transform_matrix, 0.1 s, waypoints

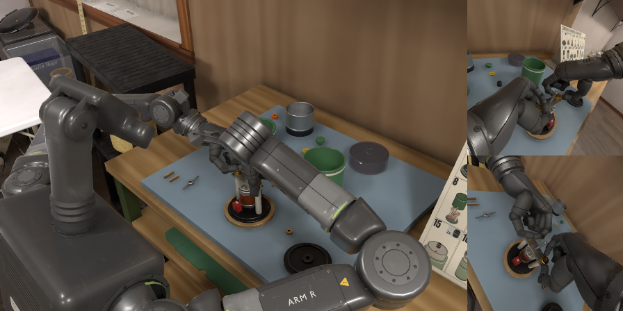R 437 -33 107, 0 0 -100, 88 48 0, 9, tips 15 31 106, 21 65 109, 6 45 70, -10 41 62, -22 41 56. L 433 21 114, -34 -75 -58, -91 42 -1, 0, tips 20 -41 104, 19 -53 105, 7 -43 69, -10 -41 61, -22 -40 56. Base. Camera -84 -587 745, 52 62 -59, 74 -67 -6
right matrix: -0.480 0.878 -0.002 0.437 0.878 0.480 -0.004 -0.033 -0.003 -0.003 -1.000 0.107; gripper: 0.009; thumb: 0.015 0.031 0.106; index: 0.021 0.065 0.109; middle: 0.006 0.045 0.070; ring: -0.010 0.041 0.062; little: -0.022 0.041 0.056
left matrix: -0.248 -0.908 -0.336 0.433 -0.519 0.418 -0.746 0.021 0.818 -0.011 -0.575 0.114; gripper: 0.000; thumb: 0.020 -0.041 0.104; index: 0.019 -0.053 0.105; middle: 0.007 -0.043 0.069; ring: -0.010 -0.041 0.061; little: -0.022 -0.040 0.056
base: 0.000 0.000 0.000

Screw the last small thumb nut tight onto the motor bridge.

right matrix: -0.479 0.878 -0.002 0.438 0.878 0.479 -0.004 -0.033 -0.003 -0.004 -1.000 0.108; gripper: 0.000; thumb: 0.009 0.040 0.105; index: 0.027 0.055 0.107; middle: 0.006 0.045 0.069; little: -0.021 0.041 0.055
left matrix: -0.242 -0.908 -0.343 0.432 -0.522 0.420 -0.742 0.021 0.818 0.000 -0.576 0.106; thumb: 0.017 -0.040 0.105; index: 0.019 -0.054 0.107; middle: 0.007 -0.044 0.068; little: -0.021 -0.040 0.055
base: 0.000 0.000 -0.001
